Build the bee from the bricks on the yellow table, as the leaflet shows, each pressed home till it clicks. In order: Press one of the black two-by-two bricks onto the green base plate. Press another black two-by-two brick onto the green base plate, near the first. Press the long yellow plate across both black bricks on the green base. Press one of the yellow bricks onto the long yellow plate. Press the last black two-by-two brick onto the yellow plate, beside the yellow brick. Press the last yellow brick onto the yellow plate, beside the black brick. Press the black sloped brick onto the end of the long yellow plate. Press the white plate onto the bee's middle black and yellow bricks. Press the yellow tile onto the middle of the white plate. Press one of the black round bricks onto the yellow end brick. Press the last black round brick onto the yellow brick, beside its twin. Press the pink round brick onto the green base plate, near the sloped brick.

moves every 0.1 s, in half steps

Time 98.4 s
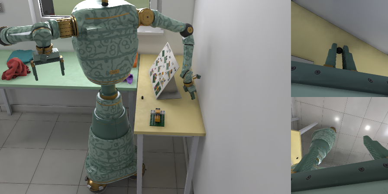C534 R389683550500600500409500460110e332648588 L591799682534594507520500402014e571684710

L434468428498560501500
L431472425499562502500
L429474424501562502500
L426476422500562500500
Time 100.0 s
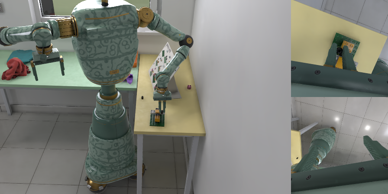C534 R389683550500600500409500460110e332648588 L532788623501594465400500495014e569695686

L473518479500524500500
L487518491500514500500
L498512499
hold
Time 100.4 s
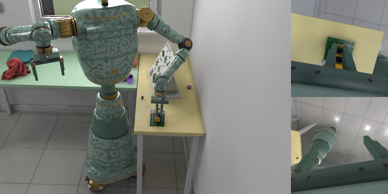C534 R389683550500600500409500460110e332648588 L528791620498594466400500507014e567697682

hold
hold
L500502500
L499504498
L498504499
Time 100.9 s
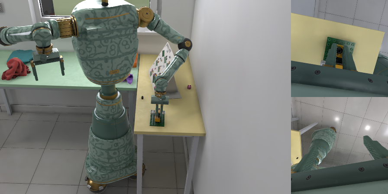C534 R389683550500600500409500460110e332648588 L528792619498594466400500506014e567697682

L498504501
L500506500
L500506500
L500504500
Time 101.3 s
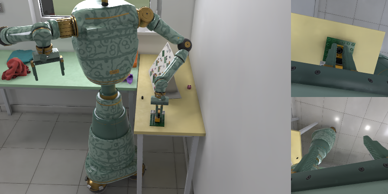C534 R389683550500600500409500460110e332648588 L528793619498594465400500506014e566698681

L500504500
L500504500
L500504500
L500506500
L500508500
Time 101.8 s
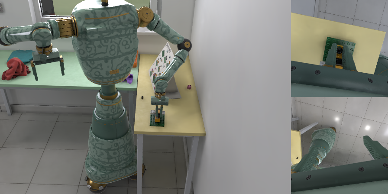C534 R389683550500600500409500460110e332648588 L528794619498594465400500506014e566699681

hold
L500506500
L500508500
L500510500
L500500500
hold
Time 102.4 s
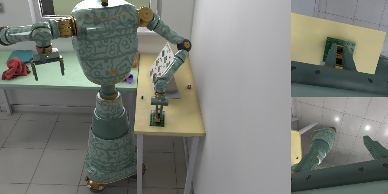C534 R389683550500600500409500460110e332648588 L528794620498594465400500506014e566699681

hold
hold
hold
hold
L500500500500500500512
